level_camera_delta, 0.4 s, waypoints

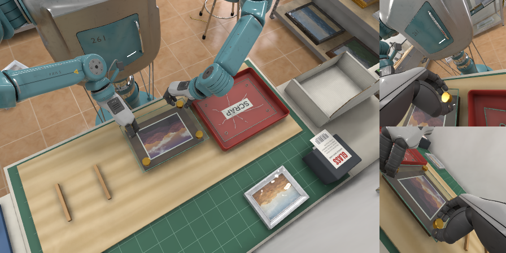R -155 702 344, -1 100 0, 64 0 -77, 28, tips 16 25 124, 24 68 125, 6 69 125. L 11 702 440, 1 100 0, 95 -1 -32, 29, tips 14 -25 125, 24 -69 125, 6 -69 125. Base. Camera 768, 6 89 45, 100 -6 0

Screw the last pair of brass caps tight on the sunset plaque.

R501499500501413501506t500497499i500503500m501502500 L500500500499409500506t500503500i500497500m500496500 B500500500
